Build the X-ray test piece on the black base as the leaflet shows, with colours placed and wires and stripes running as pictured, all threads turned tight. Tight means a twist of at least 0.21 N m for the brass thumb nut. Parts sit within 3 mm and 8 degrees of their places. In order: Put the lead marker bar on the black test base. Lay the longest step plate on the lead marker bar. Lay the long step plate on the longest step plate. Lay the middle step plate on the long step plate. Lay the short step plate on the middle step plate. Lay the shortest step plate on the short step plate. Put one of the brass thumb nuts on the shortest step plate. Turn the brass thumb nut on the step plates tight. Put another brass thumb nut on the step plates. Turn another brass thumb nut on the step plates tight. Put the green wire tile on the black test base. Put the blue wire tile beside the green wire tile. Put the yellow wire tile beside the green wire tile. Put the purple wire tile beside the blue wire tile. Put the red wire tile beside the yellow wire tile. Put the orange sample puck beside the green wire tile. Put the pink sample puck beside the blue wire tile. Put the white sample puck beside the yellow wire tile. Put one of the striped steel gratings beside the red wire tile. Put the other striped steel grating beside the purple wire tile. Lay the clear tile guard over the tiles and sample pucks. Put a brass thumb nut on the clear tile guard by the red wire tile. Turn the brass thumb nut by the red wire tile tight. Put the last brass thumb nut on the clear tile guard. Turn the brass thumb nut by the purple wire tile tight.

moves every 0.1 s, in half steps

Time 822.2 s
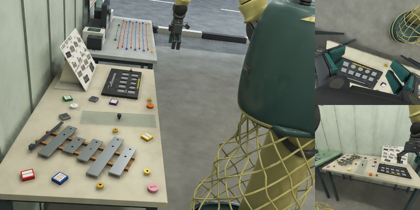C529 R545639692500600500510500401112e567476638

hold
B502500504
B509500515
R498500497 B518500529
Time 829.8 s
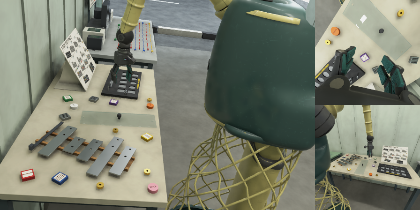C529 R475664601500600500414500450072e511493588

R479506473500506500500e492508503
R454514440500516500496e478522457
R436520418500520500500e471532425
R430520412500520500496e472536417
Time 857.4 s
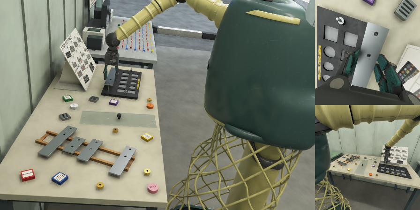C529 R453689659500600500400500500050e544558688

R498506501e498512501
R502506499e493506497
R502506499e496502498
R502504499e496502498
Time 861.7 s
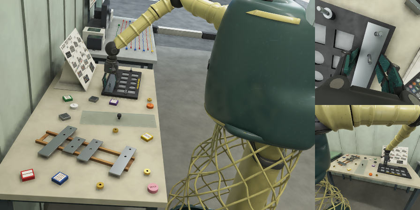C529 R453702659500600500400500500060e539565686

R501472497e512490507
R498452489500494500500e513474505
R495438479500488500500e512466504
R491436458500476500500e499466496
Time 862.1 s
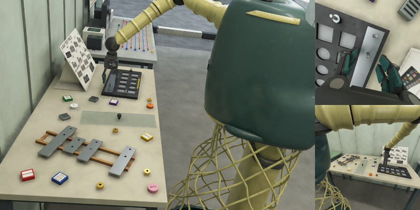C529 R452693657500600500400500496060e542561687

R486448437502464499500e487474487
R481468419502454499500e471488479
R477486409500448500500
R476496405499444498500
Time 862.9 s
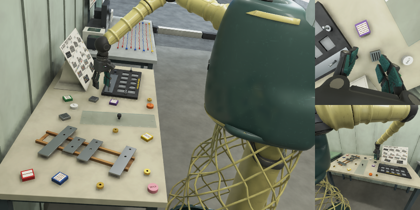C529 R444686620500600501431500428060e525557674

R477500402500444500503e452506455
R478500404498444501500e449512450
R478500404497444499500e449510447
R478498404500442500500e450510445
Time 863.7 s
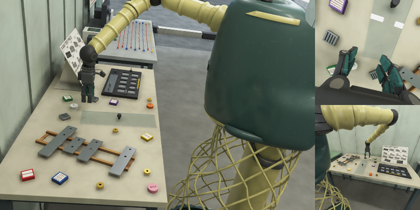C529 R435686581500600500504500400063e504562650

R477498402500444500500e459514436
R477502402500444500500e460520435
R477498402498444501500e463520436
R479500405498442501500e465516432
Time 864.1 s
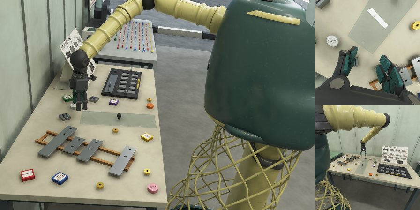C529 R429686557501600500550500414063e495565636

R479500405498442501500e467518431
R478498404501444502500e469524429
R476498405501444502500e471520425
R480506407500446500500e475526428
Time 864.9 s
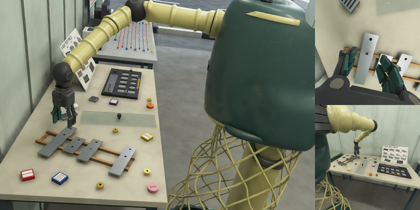C529 R421688522501600500595499470063e485575608

R498518489499494503500
R502512499500498500500
hold
hold
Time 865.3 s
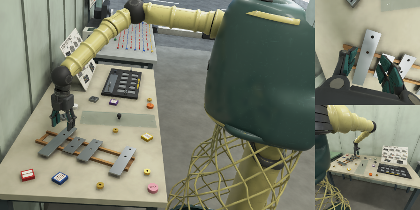C529 R421691520500600500596500473063e484577606

hold
R500500500
hold
R498502501
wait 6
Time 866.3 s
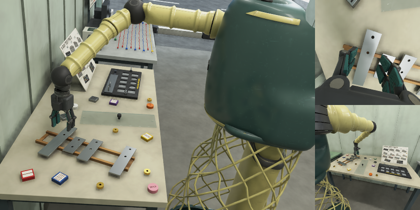C529 R420691521500600500596500472063e484577606

R502516499
R502532499e501526497
R502546499
R502548499
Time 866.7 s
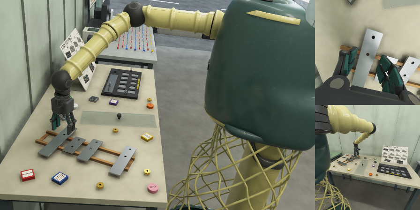C529 R421697520500600500596500472063e484581605

R502540499
R501526497
R500512500
hold
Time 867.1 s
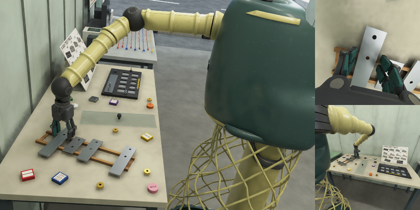C529 R421703520501600500596500473063e484585603

hold
R500500500500500500475
hold
hold
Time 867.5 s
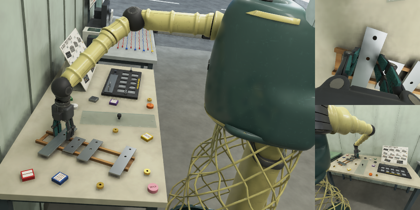C529 R421704520500600500596500472051e484585603

hold
hold
hold
R502486499
R500470500e501484509
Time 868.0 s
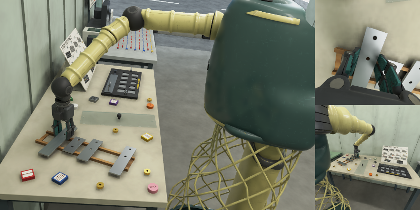C529 R421702520501600501596500472050e484584603

R501444504498504501500e502466521
R506426513498510501500
R516424530498520501500
R521434551498532501500
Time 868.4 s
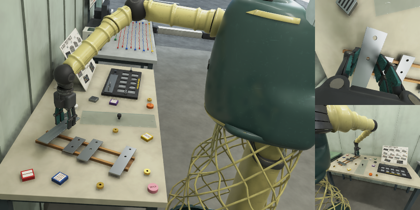C529 R422690524499600501594501465050e485574609

R529456575499544498500e523466579
R536474587499552498500e531476591
R538490595497556499500e533474587
R537492596498558501500e535472583
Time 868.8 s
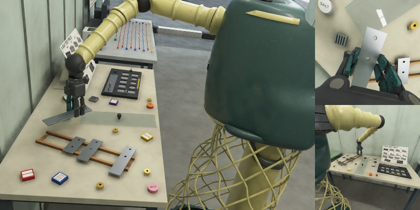C529 R430684544500600500570500429050e491566626

R538494598500558500500e538474580
R533490598500558500500e540474577
R532490599499558498500e544474574
R529488602497558499500e546478575
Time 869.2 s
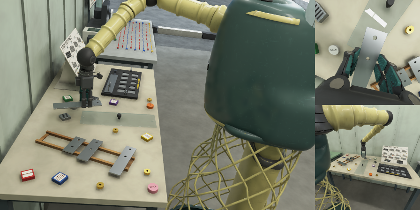C529 R437683566500600500533500406050e499561643

R527486603500558500500e551476574
R524484602500558500500e550480570
R522484603500558500500e555480569
R522482603501558502500e558480567
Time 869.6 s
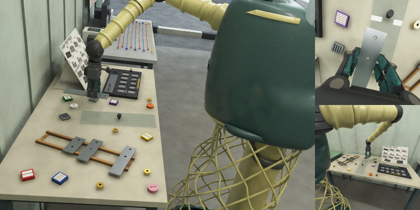C529 R441681586500600500494500400050e510557658

R521482605501558502500e561480565
R518480604500556500500e562482562
R518482604500556500500e561484557
R519484601501558502500e557490551
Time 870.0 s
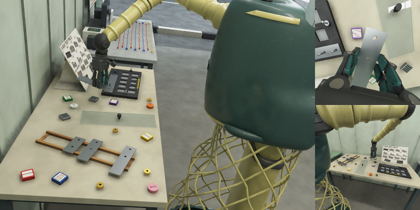C529 R446678612500600499447500415050e523553672

R519490598501558502500e557492548
R516494598501556502500e553494541
R516500594503556501500e547500536
R516506591503558501500e544502533
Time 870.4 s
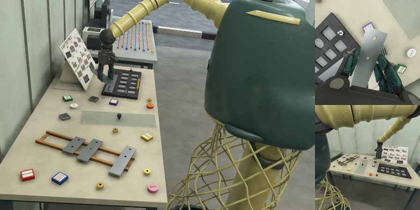C529 R449678633500600499416500446050e535553681

R516510586501558502500e539506529
R513514583501556502500e534510525
R513518576503552501500e528508520
R511522565503546501500e520514515
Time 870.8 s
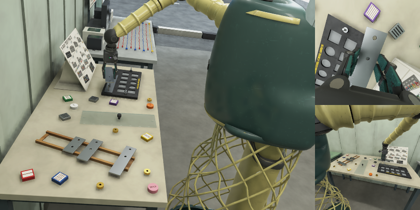C529 R452682650500600499401500484050e543555687

R508524548503536501500e511512509
R506524530503524501500
R503520515503512501500
R501514504
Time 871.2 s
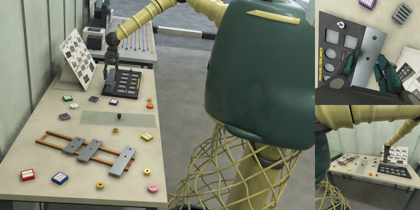C529 R453688656500600499400500500050e544558689

R500504500
hold
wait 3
R501494497
R502494496
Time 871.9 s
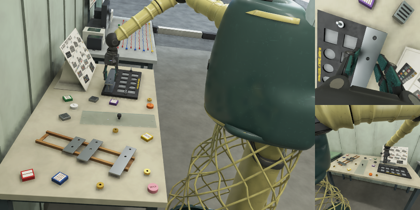C529 R453689657500600500400500500050e544558688

hold
R501494497503502501500
hold
hold
hold
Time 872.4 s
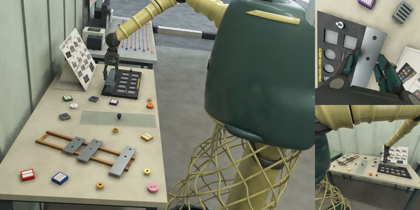C529 R453689656500600500400500501050e544558688

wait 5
R500496500
R498502501
R497506499502498499500
R497506499
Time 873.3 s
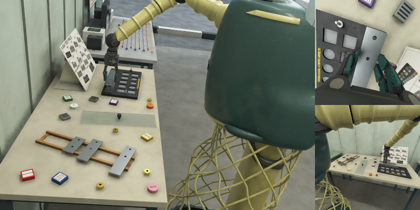C529 R453690657500600500400500500050e543559688

R499506498
R502506499501500502500
R503506498
R502506499
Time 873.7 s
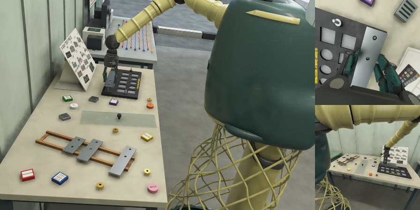C529 R452692657499600500400499500050e542560688

R501506497
R499506498
R501506497e501510502
R502506499e498514501
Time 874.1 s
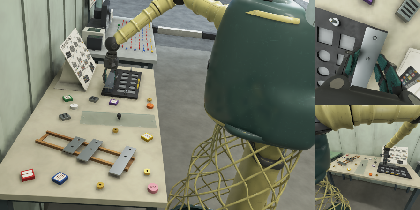C529 R452694657499600500400499500050e542562687

R502508499e496504498
R499506498
R499506498
R500504500
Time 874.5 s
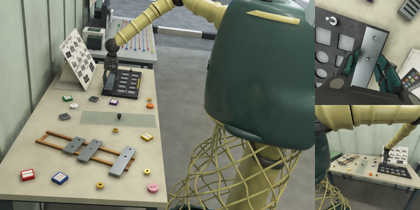C529 R452697657500600500400500500050e541563687

R502506499
R502506499
R501506497
R501506497
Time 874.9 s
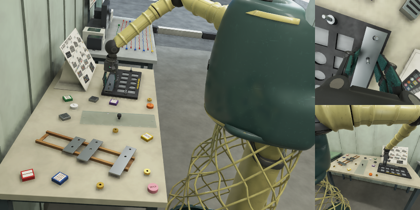C529 R452700657499600500400499500050e540564687

R502506499
hold
hold
R502498499500500500510
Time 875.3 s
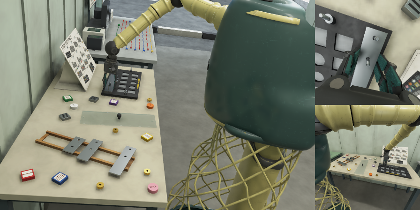C529 R452701657499600500400499500050e539565686

hold
hold
hold
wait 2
R501500497
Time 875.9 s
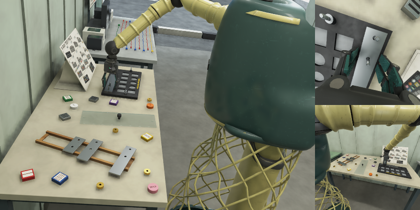C529 R452701657499600500400499500060e540565686

hold
hold
hold
R501488497
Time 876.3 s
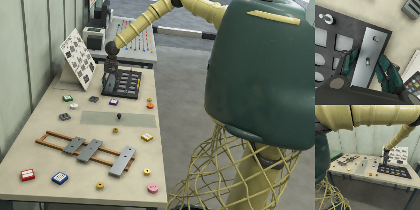C529 R452701657499600500400499500060e539565686

R501474494500498500500
R505462482500492500500e511480505
R508456466500482500500e509476503
R514464439500470500500e501478497
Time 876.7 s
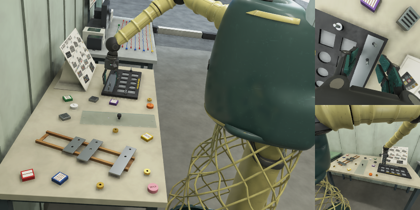C529 R454693652499600500401499490060e541561687

R519476419502460499500e488482489
R524488404502452499500e480486485
R526496397500448500500e471490479
R527498394499446498500e465488473
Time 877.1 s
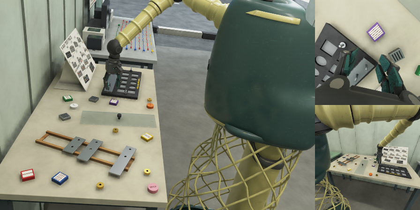C529 R459691631499600500411499455060e537557684

R527498394499446498500e464490472
R526498393500446500500e462494470
R527500391500448500500e456496465
R529500393499448498500e453494460
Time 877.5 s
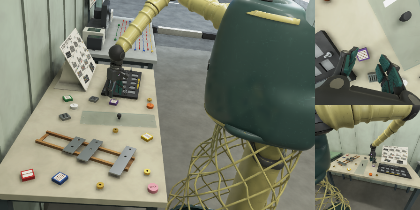C529 R465691608499600501436500423060e529555677

R527500394499446498503e448496453
R527500394499446498500e450498452
R527498394500446500500e448498446
R529500393500446500500e447498444
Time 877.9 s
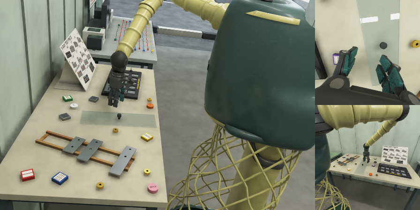C529 R471691585499600501472501404063e517554666

R526498393499448498500e447498440
R527500394499448498500e445498431
R527500394500446500500e446500425
R527498394498446501500e450500427
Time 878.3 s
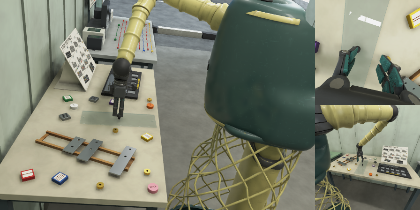C529 R477691562500600501512501401063e505554651

R527498394497446499500e451502422
R527500394499446498500e451504415
R527500394500448500500e454506412
R527500394500448500500e458506410
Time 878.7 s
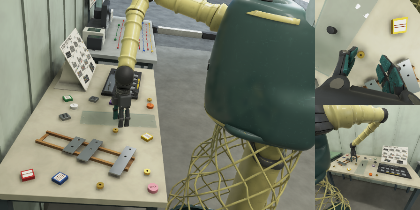C529 R483691539500600501550501413063e495555632

R527500394500446500500e461506408
R527498394498446501500e466506407
R527498394497448499500e470506407
R526500397499448498500e474508402
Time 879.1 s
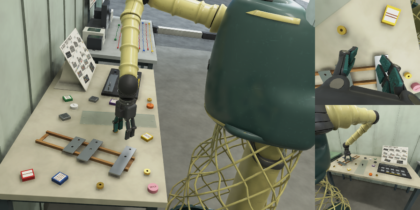C529 R489691516500600500580500440063e487556611

R526500400500448500500e478510408
R524500411500454500500e483510419
R518498427498464501500e489508435
R513500452498476501500
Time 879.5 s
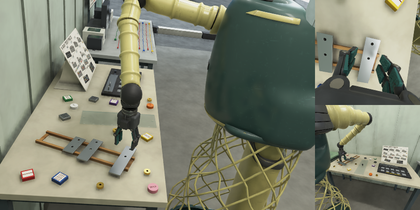C529 R494691498500600500595500468063e483558593

R508500473500486500500
R503498486500494500500
hold
R500500500
